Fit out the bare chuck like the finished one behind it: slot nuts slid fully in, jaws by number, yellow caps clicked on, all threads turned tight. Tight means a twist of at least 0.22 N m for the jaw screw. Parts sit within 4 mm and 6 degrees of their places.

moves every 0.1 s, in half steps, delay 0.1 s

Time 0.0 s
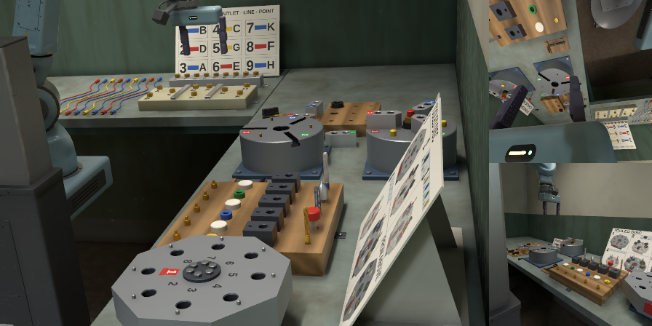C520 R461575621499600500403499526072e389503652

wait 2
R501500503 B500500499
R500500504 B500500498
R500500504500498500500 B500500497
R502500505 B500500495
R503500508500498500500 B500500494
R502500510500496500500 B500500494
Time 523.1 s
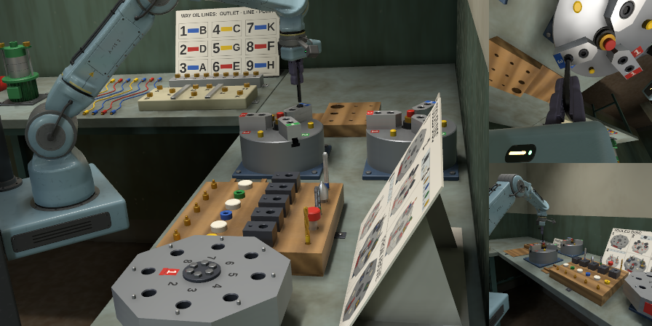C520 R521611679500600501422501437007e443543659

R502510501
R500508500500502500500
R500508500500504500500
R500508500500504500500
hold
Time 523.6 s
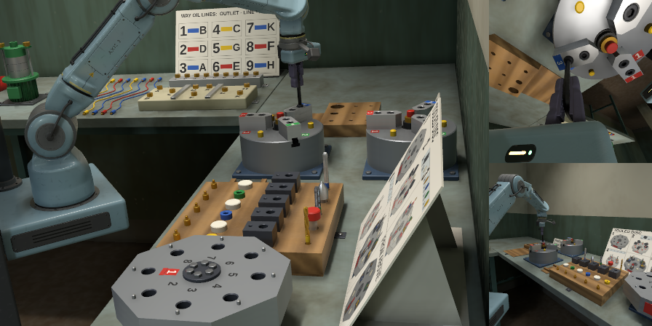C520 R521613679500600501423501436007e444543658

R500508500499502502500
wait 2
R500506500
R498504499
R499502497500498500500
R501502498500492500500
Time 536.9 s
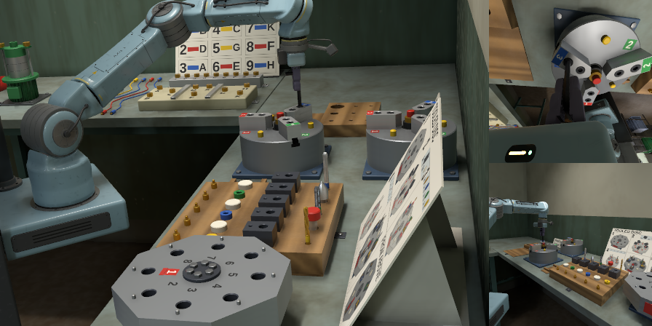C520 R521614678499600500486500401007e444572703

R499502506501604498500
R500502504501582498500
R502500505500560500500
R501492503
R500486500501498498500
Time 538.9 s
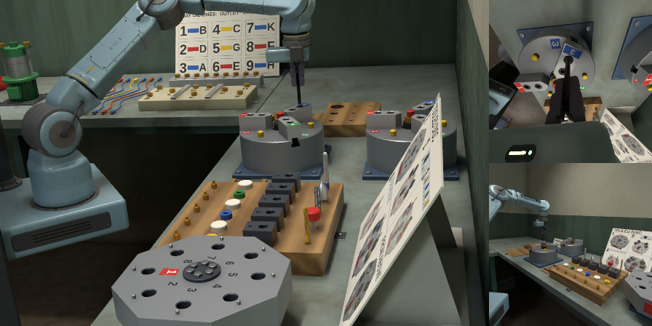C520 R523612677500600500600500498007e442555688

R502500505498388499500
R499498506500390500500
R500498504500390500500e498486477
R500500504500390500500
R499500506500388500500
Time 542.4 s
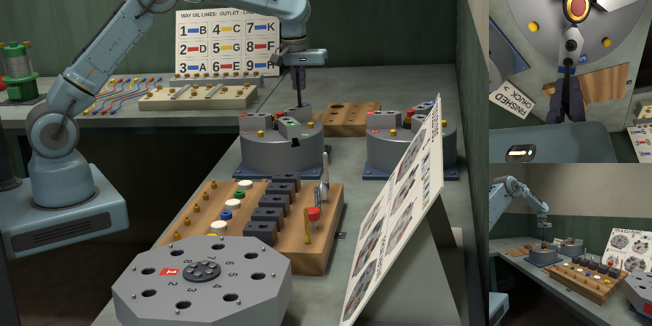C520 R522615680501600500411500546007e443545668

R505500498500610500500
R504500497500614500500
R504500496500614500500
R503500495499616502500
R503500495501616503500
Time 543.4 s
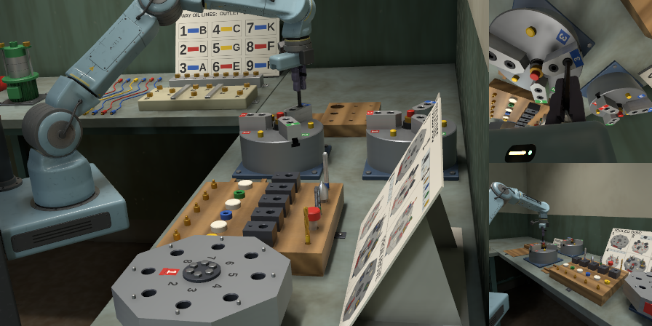C520 R524615678500600499589500545007e442553685

R495500497502616501500
R494500499502618501500e499530538
R496500500500616500500
R495502502500614500500
R495502502503616499500
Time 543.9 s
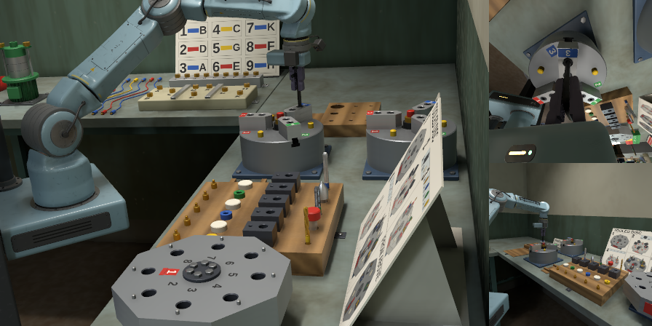C520 R522615677499600499580500440007e443560694

R496502504501616498500
R497502505500616500500
R497502505500602500500e506544528
R500502504501584498500
R500502504501566498500
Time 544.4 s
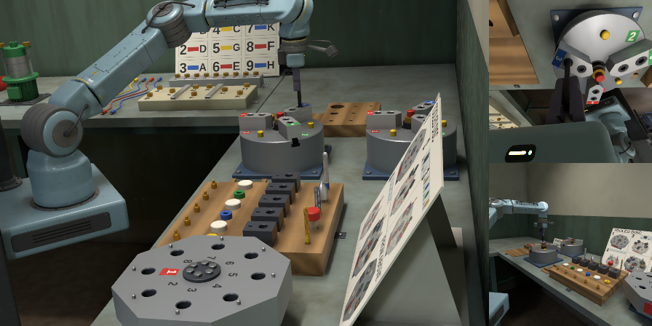C520 R521615678499600500485500401007e444571702

R501502503501552498500
R501502503500546500500
R501502503500546500500
R501502503501538498500
R501502503501528498500
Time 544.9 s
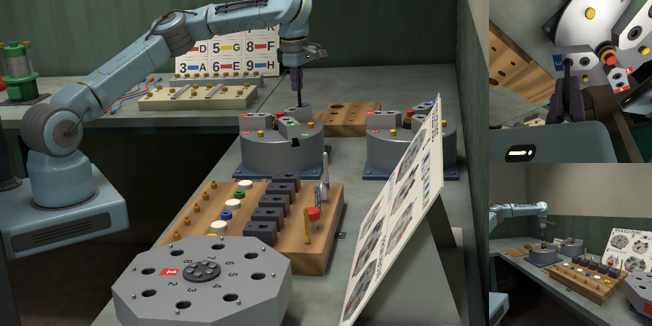C520 R521615679499600500434500425007e445578706

R501502503500524500500
R502502501500522500500
R502502501500514500500
hold
R500502500501500498500
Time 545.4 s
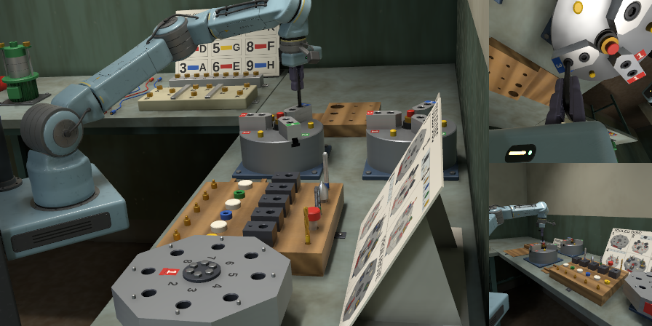C520 R521615679499600500421499438007e446580706

hold
hold
R500492500502494501500
R501482498502488501500
R499482497500474500500
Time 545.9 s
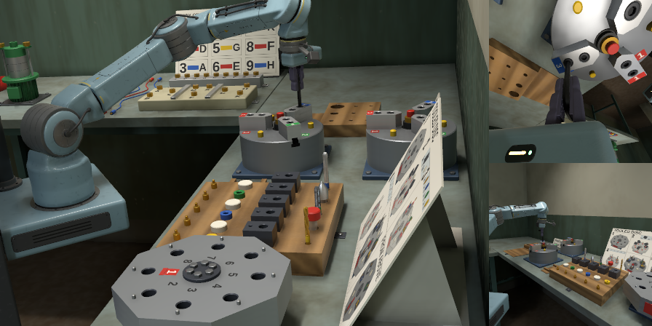C520 R521614679500600500422500437007e445579706

R499490497500458500500
R499494497501436498500
R501498494501418498500
R502500496500410500500
R504500497500412500500e496470482
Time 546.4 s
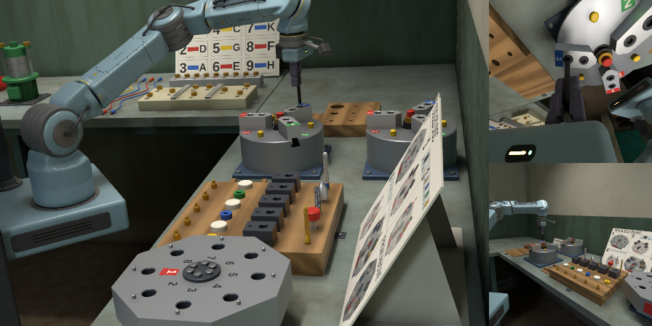C520 R521612678500600501460501408007e443571703

R502498496500430500500
R502500496500448500500
R501504498500468500500
R500508500500484500500
R498510499
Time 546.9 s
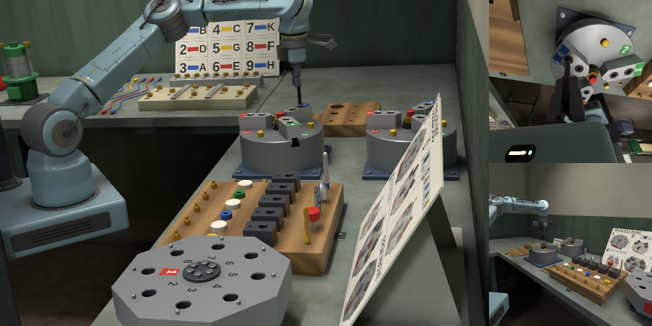C520 R521612677499600500518501402007e443565699

R500510500
R500508500500502500500
R500506500500504500500
R500506500500504500500
hold
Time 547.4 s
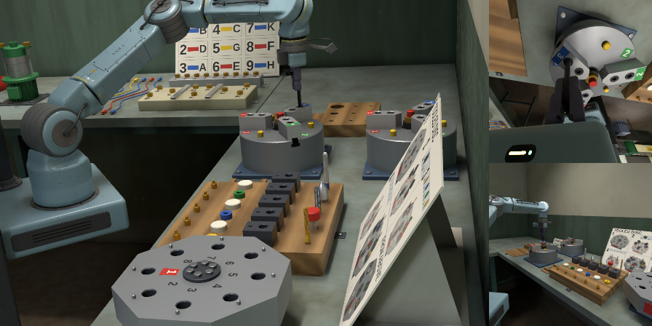C520 R521614677499600500519500402007e443566700

hold
hold
R499500502500510500500
R499500502500520500500
R499500502500522500500
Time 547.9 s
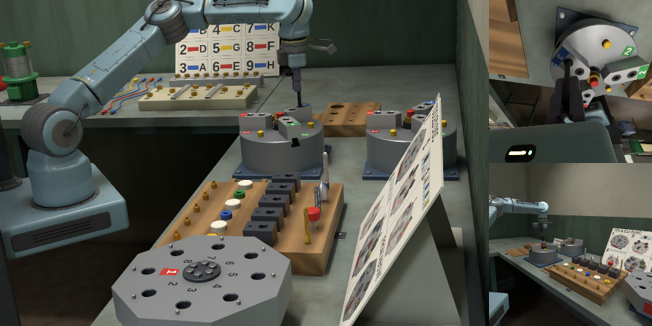C520 R521615677499600500513500401007e443567700

R499500502500522500500
R499500502500524500500
R499500502500524500500
R499500502501522498500
R499500502503522499500
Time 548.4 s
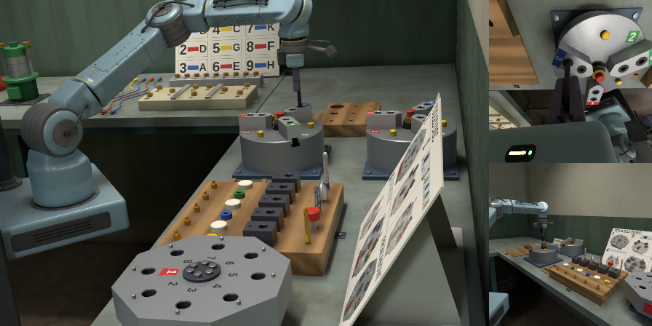C520 R521615678500600500490500401007e443569702

R499500502502524501500
R499500502500524500500
R499500502500518500500
R500500500500492500500
hold
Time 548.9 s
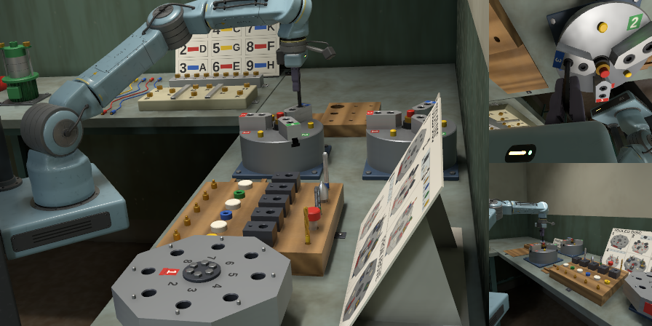C520 R521615678499600500476500403007e443571703

hold
hold
hold
R500498500502514501500
R499498502502524501500
R499500502500516500500
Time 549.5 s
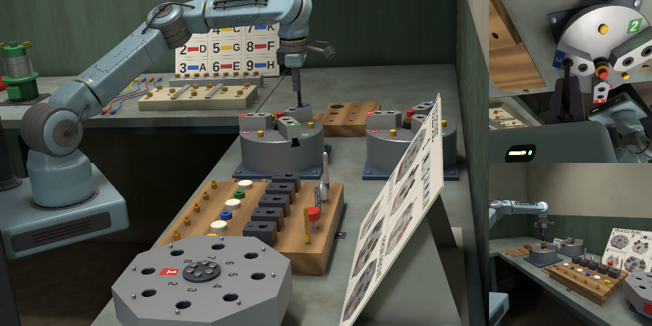C520 R521615678499600501474501403007e444571703

hold
hold
R500502500500492500500
R501502498500482500516
R500502500500486500500
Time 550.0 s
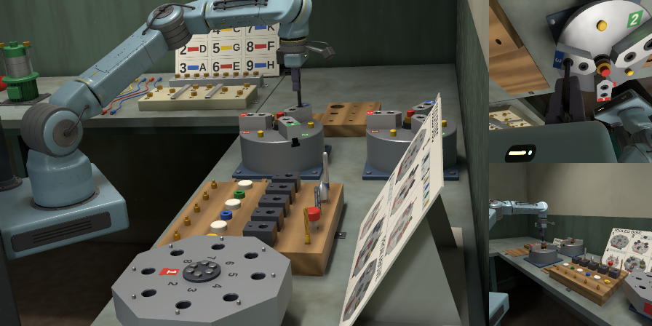C520 R521615678499600500474500404008e443571703

R500500500
hold
hold
hold
hold
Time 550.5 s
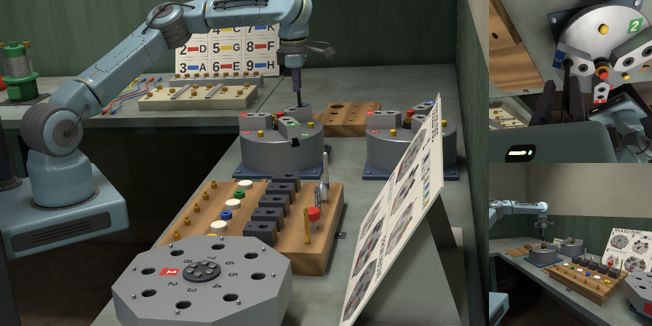C520 R521615678499600500480500402024e443570703

R498492495
R498484490
R499474493
R499468497
R500452500
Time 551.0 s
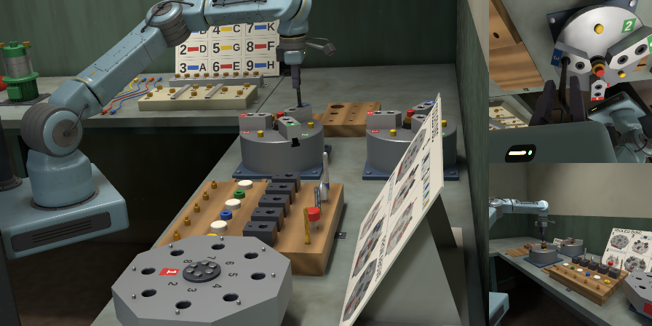C520 R521612677499600501479500402024e443568701

R501438498
R500436496
R502440492503496499500
R504464484511480496500
R505484480519462494500
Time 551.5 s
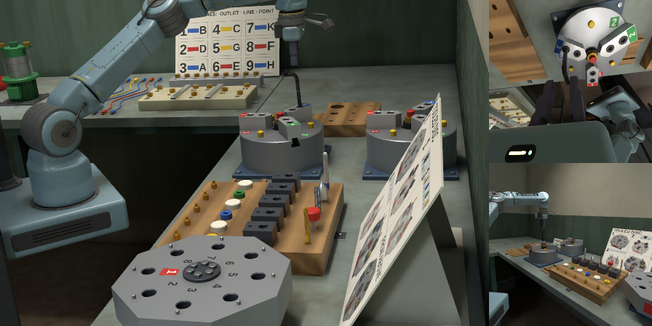C520 R521595675500600502482502402024e443559693

R504502482527440487500
R506512487535424479500
R504518491537416471500e492462453
R504522496536418464500
R503524504535420457500
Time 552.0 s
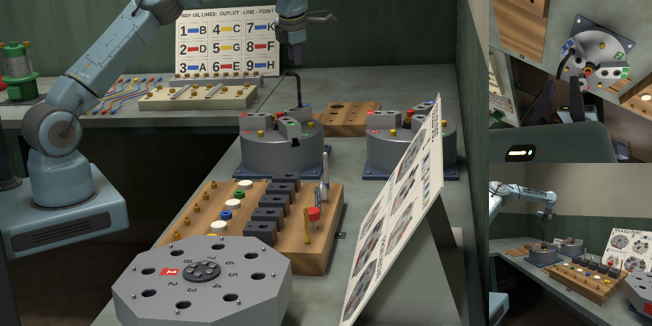C520 R522597671506595529539525411024e441551683

R502522501532426453500
R501522503530432450500
R501520503528438449500
R501528503521452457500
R502538501514470471500
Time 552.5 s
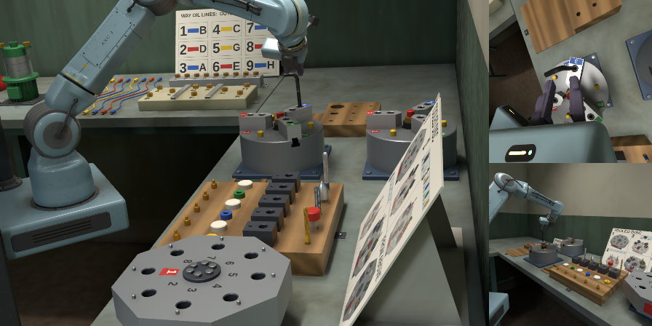C520 R523604672514575565595508470024e442544666

R502540501507486486500
R501534498
R498522499
hold
hold
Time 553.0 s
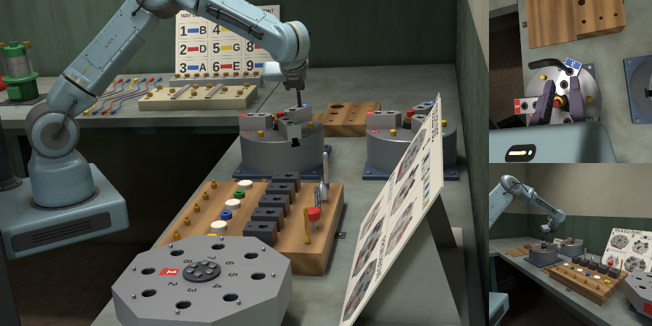C520 R523613672514570570598501479024e445546665

hold
hold
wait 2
R501508507499498497497
R502516514497498492500e500506518
R504524522
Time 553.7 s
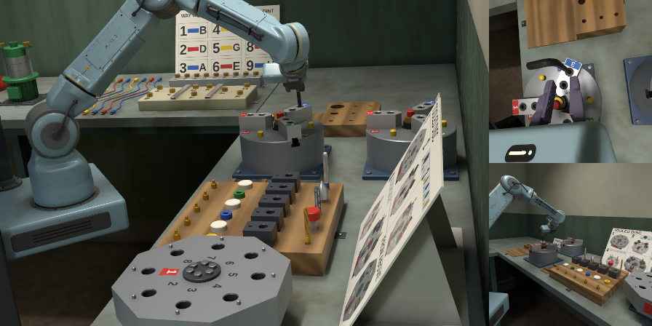C520 R523613673515571569598499480021e445546666

R506528528498500495500
R505528525
R503520517498500499491
R500508509500500500500
R498502504
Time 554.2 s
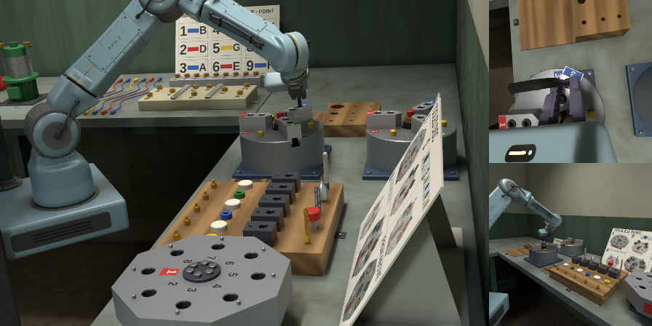C520 R524620679517571568598495480012e446549671

hold
hold
R500498500500500500488
hold
hold
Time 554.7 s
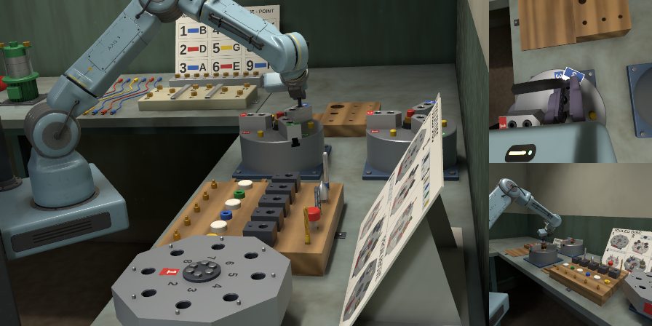C520 R524620679517571568598496480009e445549671

hold
hold
hold
R503486499
R501472498
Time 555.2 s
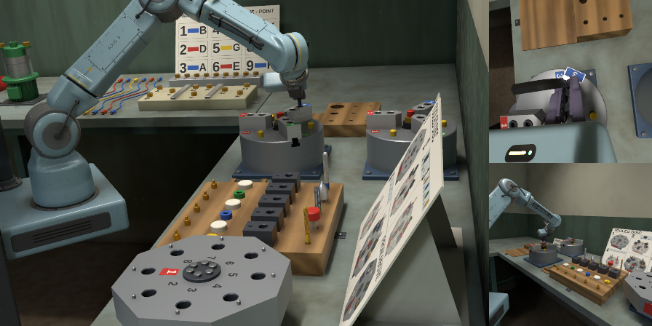C520 R523620679516571568598496480008e445549671

R498458495
R492456489
R479470471
R465494453501500503500
R452510436499504511500
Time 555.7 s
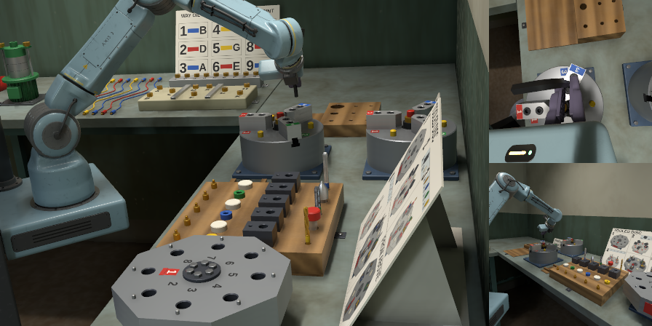C520 R520611675517571568598495480008e441544668

R444518425496510525500
R444518429494520548500
R450520439488530568500e519516498
R454520448481536578500
R456518449476540580500
